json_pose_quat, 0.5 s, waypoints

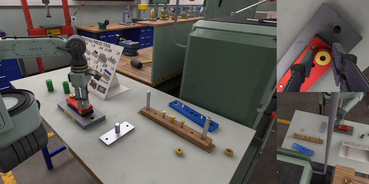R 512 177 87, 0 0 -100, -78 -63 0, 30. Base. Camera 198 -429 485, 65 60 -47, 68 -73 2
{"arm": {"position": [0.512, 0.177, 0.087], "rotation": [0.001, 0.901, -0.433, -0.001], "gripper": 0.030}, "base": [0.000, 0.000, 0.000]}

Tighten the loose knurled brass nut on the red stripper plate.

{"arm": {"rotation": [0.000, 0.910, -0.414, -0.001], "gripper": 0.000}}
